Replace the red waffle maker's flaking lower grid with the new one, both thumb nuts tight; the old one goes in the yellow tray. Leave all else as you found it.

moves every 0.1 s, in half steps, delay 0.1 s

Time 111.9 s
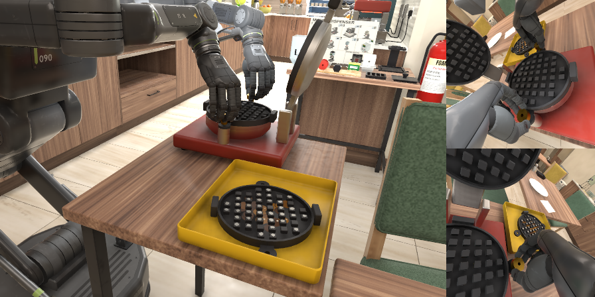C524 R506560436501600500547500412018t515531623i521564625m504563625r488560622l472561609e449510390 L526560483500600501481499598018t516469624i522436625m504437625r487442622l473440609e475507569

R497498495500564502500t501500500i500499500m500499500 L500496498498564500500t500499500i500500501m499500500
Rt500499500i500501500m500501500r500501500l500501500 Lt500501500i500499500m500499500r500499500l500499500
R496498497500492502500t500499500i500502500m500502500r500502500l500502500 L498498498500492500500i500499500m500498500r500498500l500498500
R496498499500454500500i500503500m500503500r500503500l500503500e493484466 L498498500500454500500t499501500i500498500m501497500r500497500l500497500
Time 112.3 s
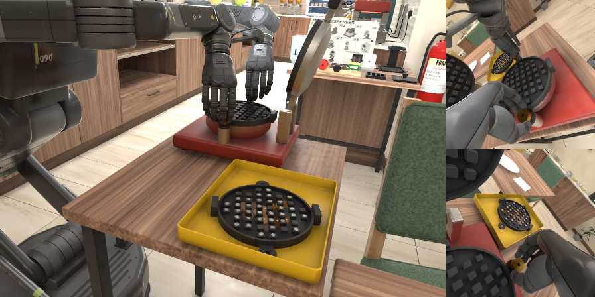C524 R506560435500600500514500401022t515527624i522565625m504564625r488560622l472562609e451509400 L526560483501600500516500599022t517472624i522435626m504436625r487441622l473439609e480511562

R496498499500428500500t500499499i500503500m500503500r500504500l500504500 L498498500500428500500t499501500i500497500m500497500r500496500l500496500
R496498499500416500500t500498499m500503500r500504500l500504500 L496496499500416500500t499504500i499495499m500496500r500491500l500491500
R496498499502414500500t500498499 L496496497500414500500i499497499r500491500l500491500
R496498499502416500500t500498500i500501500r500502500l500502500e475488429 L498496498500418500500
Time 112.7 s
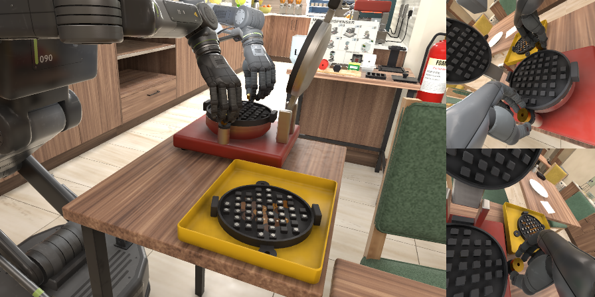C524 R506560435500600499561499421027t515525623i522568625m504567625r488565622l472566609e449506390 L526560483500600501465500594029t515475624i521430625m504432625r487434622l473432610e475510569

R498498500502416500500t500499501m500501500r500505500l500506500 L498498498500418500500
R498498500500416500500i500501500m500501500 L498498500500416500500i500501500
R498498500500414500500m500501500e466504434 L498496500500412500500
R496496497502410500500m500501500 L498496498500408500500
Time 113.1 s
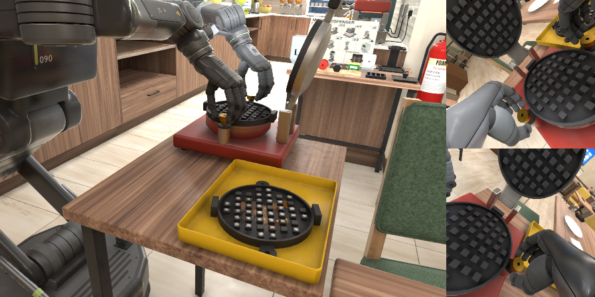C524 R506561435500600499596500471030t515524624i522569625m504569625r488570622l472572609e443505375 L526561484500600501418499557031t515476624i521430625m504431625r487430622l473428609e474509570

R496496497502408500500e465508444 L498496498500406498500
R498498498502408498500e471504457 L498498498500408498500
R500498500502414498500 L498498500502412500500
R500498500502418500500 L498498500502416502500
